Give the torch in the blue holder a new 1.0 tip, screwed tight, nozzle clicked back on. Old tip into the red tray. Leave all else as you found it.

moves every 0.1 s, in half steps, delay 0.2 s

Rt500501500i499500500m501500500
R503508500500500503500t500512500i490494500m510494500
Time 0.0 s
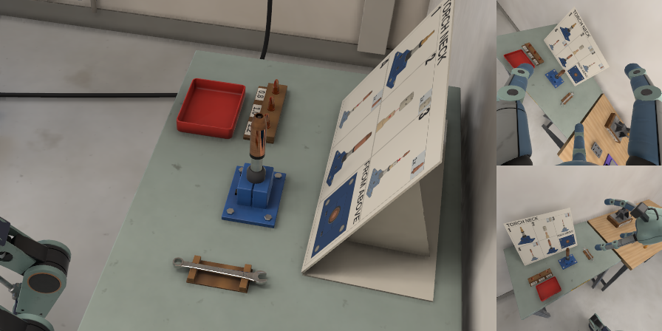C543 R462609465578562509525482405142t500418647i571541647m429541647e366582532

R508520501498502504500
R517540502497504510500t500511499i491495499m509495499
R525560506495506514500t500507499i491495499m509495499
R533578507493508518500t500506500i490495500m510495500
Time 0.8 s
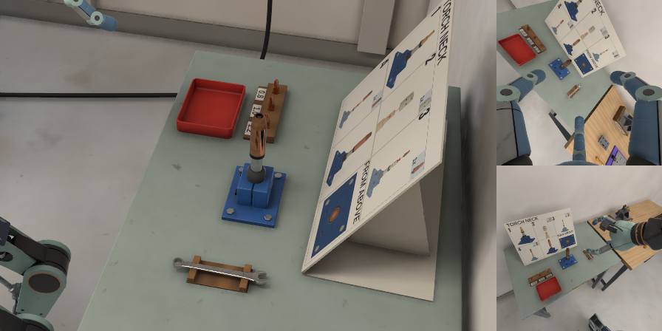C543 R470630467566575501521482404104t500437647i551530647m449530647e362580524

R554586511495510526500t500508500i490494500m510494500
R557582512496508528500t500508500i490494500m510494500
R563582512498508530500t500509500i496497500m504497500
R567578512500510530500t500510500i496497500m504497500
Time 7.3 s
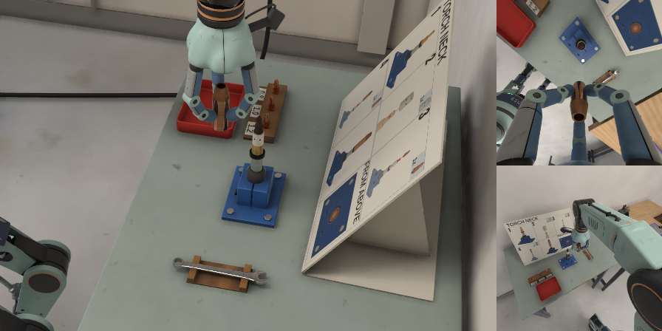C543 R494675462500600500513500401017t500483646i514509645m486508645e416593493

R459592473
R471600479
R483600488
R488598491
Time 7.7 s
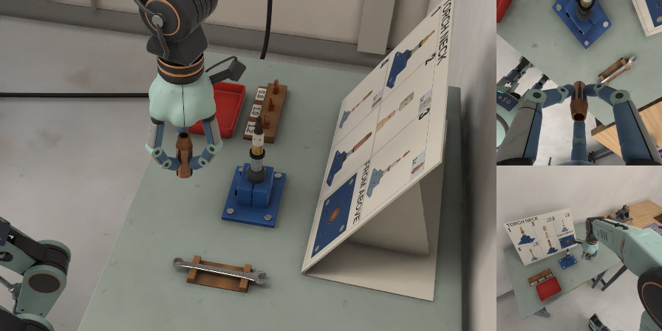C543 R483693455500600500513500401017t500483646i514509645m486508645e412591491

R492582496i470479474m529482476
R496562498
R500542500
R500526500
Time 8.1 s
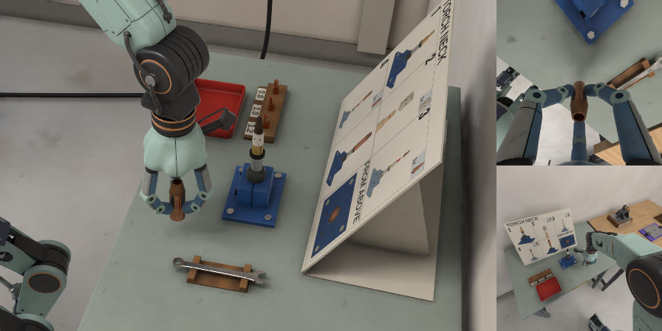C543 R480712454500600500513500401017t500483646i515508645m486508645e419596487

R498518501
R500514500
R500508500
R500504500
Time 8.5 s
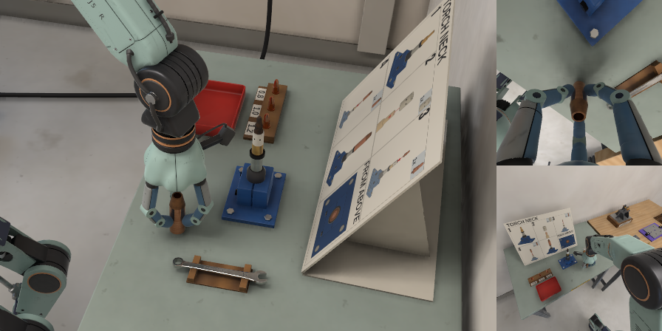C543 R480718454500600500513500401017t500483646i515508645m486508645e422599485

R500500500
hold
Rt500521488i476483482m523486484
R500500500t500507497i491494496m508495496
Rt500499500i501500500m499500500
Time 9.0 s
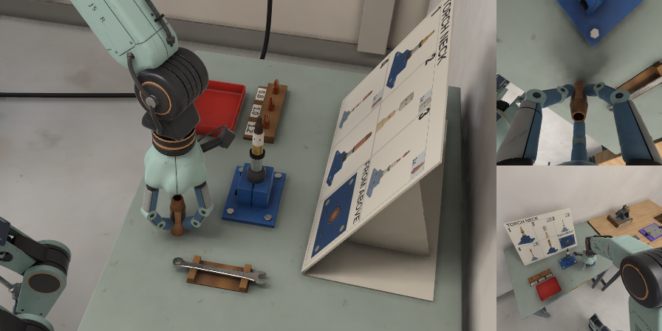C543 R480719454500600500513500401017t500483646i515508645m486508645e422599485

Rt500497500i502502500m497502500
Rt500496500i504502500m496502500
Rt500494500i505503500m495503500
Ri505503500m495503501
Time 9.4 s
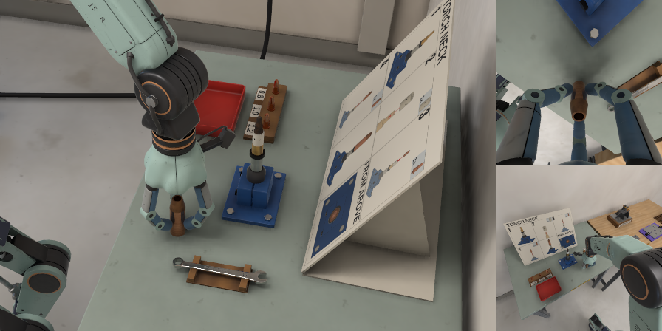C543 R480719454500600500513500401023t500480646i517510646m484510645e422599485

hold
hold
Ri500501501
hold
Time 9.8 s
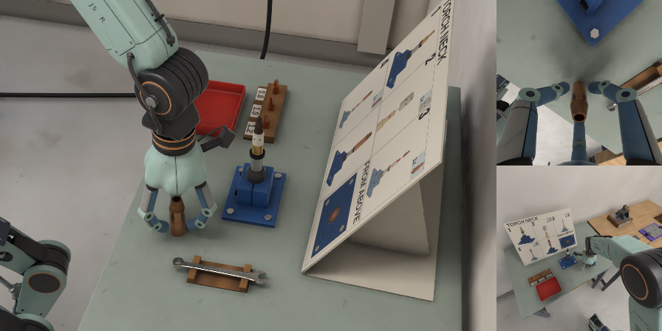C543 R480719454500600500513500401034t500474646i522513646m479512646e422599485

hold
R500486500
R500468500
R500448500
R500438500
R505446494500504500500
